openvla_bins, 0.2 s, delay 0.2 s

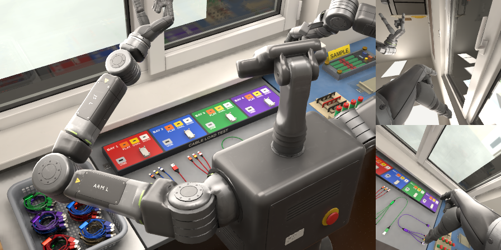R 318 -191 1412, 0 75 66, -52 -57 64, 72, tips 15 -12 123, 15 105 124, 6 44 75, -10 40 67, -21 39 60. L -87 -342 1241, -8 -100 -4, -88 9 -47, 71, tips 15 12 123, 15 -104 124, 6 -44 75, -10 -40 67, -22 -39 60. Base. Camera 1160, 0 -75 -67

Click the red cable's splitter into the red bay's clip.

128 128 128 128 128 128 192 128 128 128 128 128 128 128 128 128 128 128 128 128 128 128 100 156 150 89 198 65 189 128 128 128 128 128 128 128 128 128 128 128 128 128 128 128 128 128 128
